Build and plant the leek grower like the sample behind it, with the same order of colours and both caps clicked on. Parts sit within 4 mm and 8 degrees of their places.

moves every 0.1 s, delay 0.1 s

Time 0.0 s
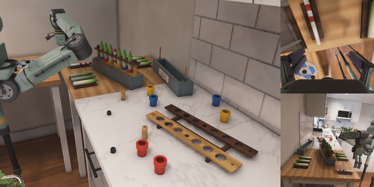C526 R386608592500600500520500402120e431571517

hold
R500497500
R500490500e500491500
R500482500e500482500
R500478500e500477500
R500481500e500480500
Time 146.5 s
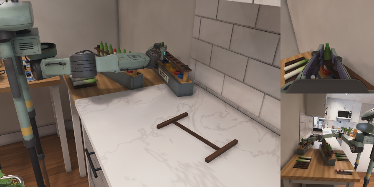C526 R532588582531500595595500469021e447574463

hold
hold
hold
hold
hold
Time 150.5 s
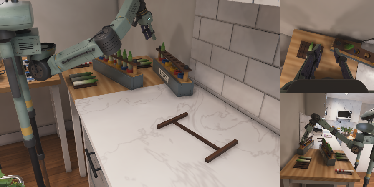C526 R516577599533591525560501420040e466561508

R492509509489503514500
R489509509489503514500
R488509510490503515500
R487509509490504515500
R486511509490504515500e492495539
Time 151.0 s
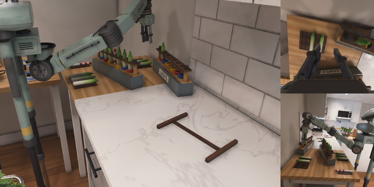C526 R511582604506600505556501417040e466559531

R486512510491504514500e486487535
R486512509492504512500e484484533
R486515513494505510500e486492530
R486524522496507508500e493505527
R491531528499507502500
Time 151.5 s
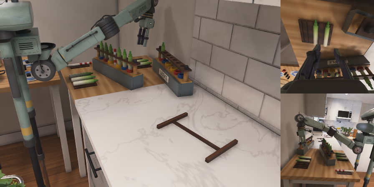C526 R503589610481598490549500413040e460555549

R502530529503506493500
R511523525506505486500
R513516519507504485500
R513513514506503488500e505500487
R511513510504502492500e506507492
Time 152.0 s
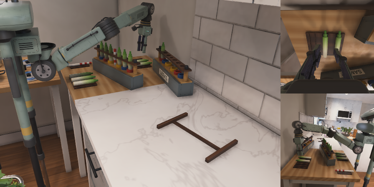C526 R504602623492600496540500408040e460557551

R508512507502501495500
R504506503
hold
R500500500
hold
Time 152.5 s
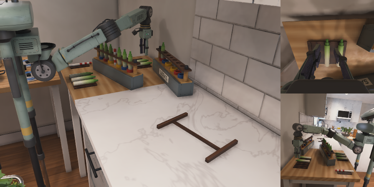C526 R508607626500600500538500407040e462559550

hold
Re496492501
Re492486502
Re490485503
Re491488503
hold
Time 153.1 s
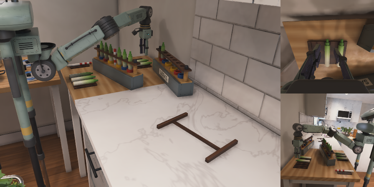C526 R508607626500600500538500407040e459555551

hold
hold
R500510499
R501520499500499500494e508510494
R501524500e511515493
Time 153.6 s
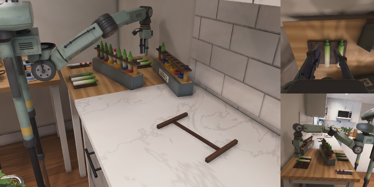C526 R508608626500600500538500407040e458554551

R500522500500500500489e511516493
R500516500e508512495
R500511500e506509496
R500506500e503505498
hold
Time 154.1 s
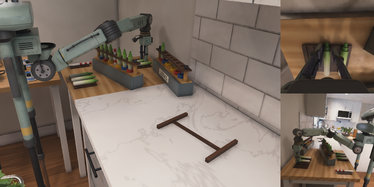C526 R508618626500600500538500408028e463560548

hold
R500499500500500500491
hold
R500501500
Re502504498
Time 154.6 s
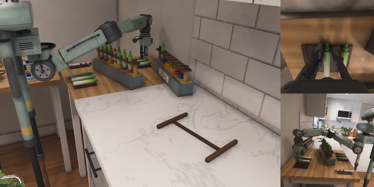C526 R508619626500600500538500408024e463561548

hold
hold
R500492500e501502500
R500484499e501503499
R501480497502502496500e501497490
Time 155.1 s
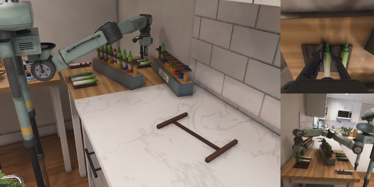C526 R508618626500600500538500408021e464562547

R502480495504505491500e502492479
R503481491505507487500e504492471
R503483489505508485500e504495467
R504484487505509484500e504498468
R504484487504509484500e503501471
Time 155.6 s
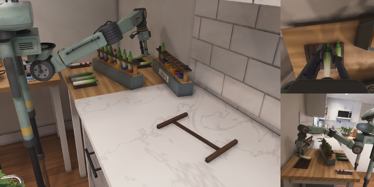C526 R509608623518598506530500404021e466560536

R504485486504508484500e504504476
R504485485503508483500e504507479
R505484485502509483500e504509483
R505483485502509483500e504509487
R505483484502508483500e500501487
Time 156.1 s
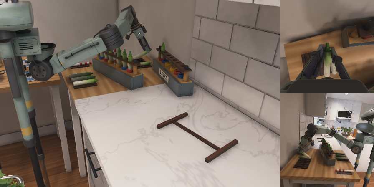C526 R511599615549587507514500401021e468562523

R504484484501508482500e496493488
R504483484500508482500e498497491
R504482484500507483500e499498493
R505482482499507483500e497493492
R505481481499507482500
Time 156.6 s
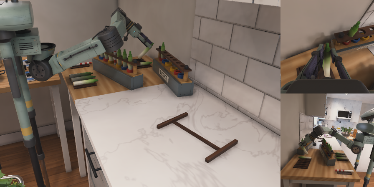C526 R513590607575567500500501400021e467562517

R505480481499506482500
R506480479498506482500e496494491
R506478478497505481500e499501490
R506477477497504482500e496497487
R506474475498503481500e491490482
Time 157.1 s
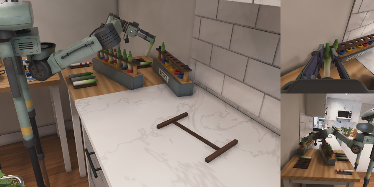C526 R517579596592537490489500401021e465558512

R507471473498501481500e487486477
R509469470497498482500e490496468
R510467468498495482500e490505459
R512465467499491484500e488515448
R513464467499488487500e484522442
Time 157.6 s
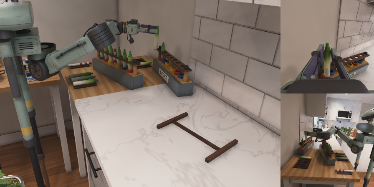C526 R521562580599503490490500400021e459555496

R513465468500485490500e477521440
R513468472500482493500
R514470476500481495500
R516473479501480497500
R519478485501480499500
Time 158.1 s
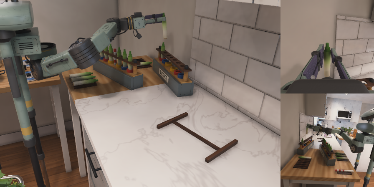C526 R528544564597487518519500402021e447565466

R520485491500480500500
R516501500499480501500
R511517508499480502500
R506525512499480503500e500518494
R503526512498481503500
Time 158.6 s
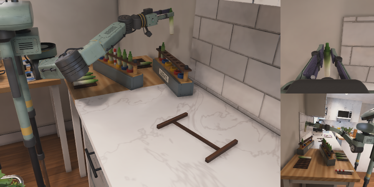C526 R536541562584488552553500415021e439572455

R500525512498481503500
R498524511498481503500
R497525510497481503500
R497524509497481502500
R497521508497482502500e501475514
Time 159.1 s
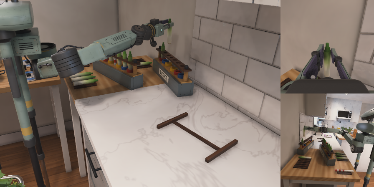C526 R536555568562494578579500438021e435566455

R497518507497485502500e506487512
R498515505497489502500
R498512504498491501500
R499507502
hold
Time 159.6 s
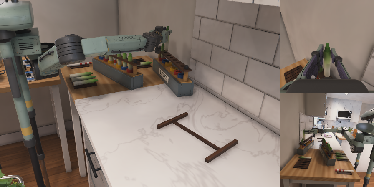C526 R535564571540499592592500460021e438559461

hold
hold
hold
R499503500499500500500
R498506499
R498508499
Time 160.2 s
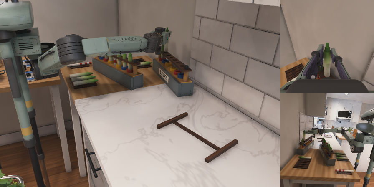C526 R535566571539500592592500461021e438559461

R499509500
R500514501
R500519500
R500523500
R501524500
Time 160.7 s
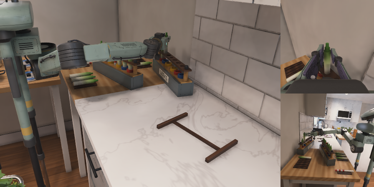C526 R534573571539500592592500461021e439564460

R500525500
R500525500
R500521500
R500516500
R500511500
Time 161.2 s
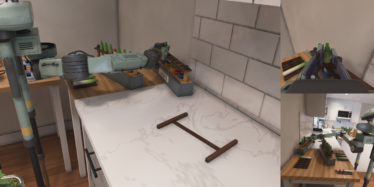C526 R535585571539500592592500461021e441573457

R500506499
Re499495501
R500500500
hold
hold
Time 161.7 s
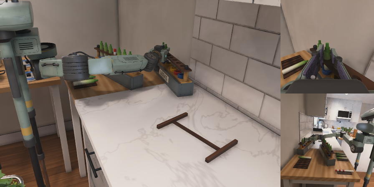C526 R534588571539500592592500461021e442574457

R500500499500500500510
hold
R500499500
hold
hold
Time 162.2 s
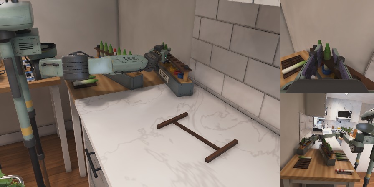C526 R534587571539500592592500461031e442574457

hold
hold
R499489498
R498476495
R499462494502504499500
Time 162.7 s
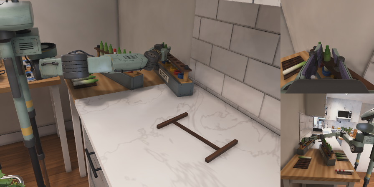C526 R534584570539500592592500461031e441573457

R500453495504508498509
R502452497505513498500
R502453499506516497500
R499452501505517497500
R496449503503518497500
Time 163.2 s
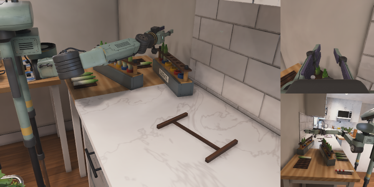C526 R535560568557492582582500443040e436570454

R489448508500518500500
R484453512497516503500
R474463519494513507500e494453517
R468480523491511511500e497460519
R468499523490508514500e504474519
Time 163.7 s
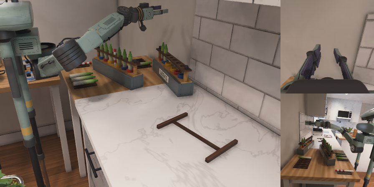C526 R526536575578500563563500422040e437563459

R472514520489505515500e509486518
R479523514488503516500e514496516
R484527509488502516500e520505516
R491528504489501516500e523511516
R496528501489501516500e525515518
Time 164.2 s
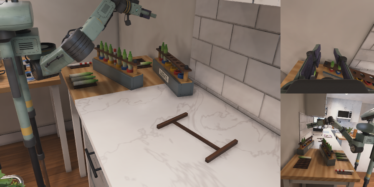C526 R513546583578534553556500417040e443556468

R500527499489500516500e523512519
R502525498489499516500e516505517
R503524496489499516500e516506519
R504522496489499516500e516506520
R505521495489499516500e512499520
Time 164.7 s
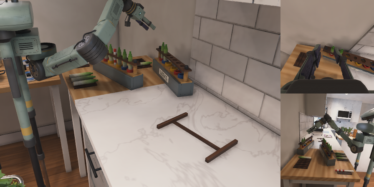C526 R513559582562565543558500418040e454562477

R506520494489499516500e509494520
R506519494489499516500e508493522
R506518495488499516500e509493525
R505516498488500515500
R502514502489500515500
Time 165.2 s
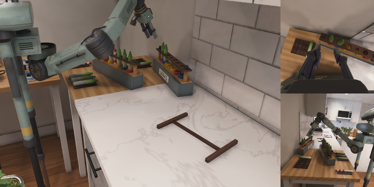C526 R517570579538588528559500420040e459560489

R498513508489501516500
R494510513488502515500
R490508518488503515500
R487507521489503515500
R485509525489504516500
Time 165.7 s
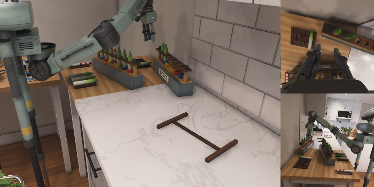C526 R514576585510599508557500418040e464556510

R485513529490505515500e497492555
R486520534491506514500e490489554
R490526536493506511500e490495553
R498535536497507505500e496506538
R506541533501507498500
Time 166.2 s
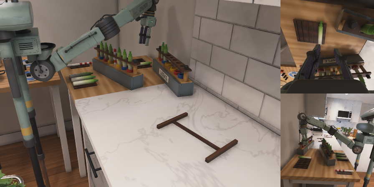C526 R507586603485598492548500413040e462554540

R512541524504506493500
R514538517505505490500
R512529510505504490500
R508521505504503492500
R504511501503502495500
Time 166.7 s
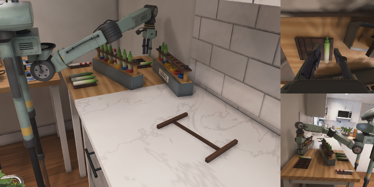C526 R512605613497600498540500408040e464559541

hold
hold
hold
R501510501
R501520501500500500494
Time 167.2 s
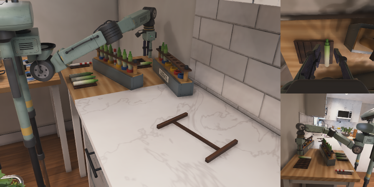C526 R513607613500600500538500408040e465559538

R501524500
R501520500500500500488
R500516500
R500511500
R500506500
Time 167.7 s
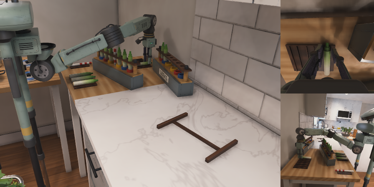C526 R513618614500600500538500408028e467563536

hold
hold
R500500500500500500492
hold
hold
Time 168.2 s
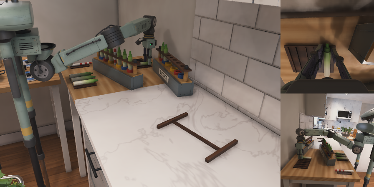C526 R513619614500600500538500408024e467564536

hold
R500500500500500500497
hold
hold
hold
R500492500
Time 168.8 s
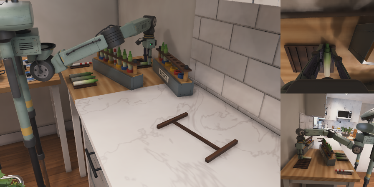C526 R513619614500600500538500408021e467564536

R500483500
R501471501500500499500
R502464503501500497500
R502468504503500492500e497491493
R503476503505499486500e501496479
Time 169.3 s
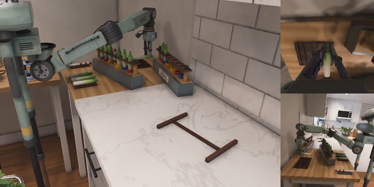C526 R514606614504600501538500408021e465560538

R504480502507499483500e503500472
R503479503508499483500e504503473
R503478503508499483500e505507477
R503479503507499483500e505510479
R504479503507499483500e505513482
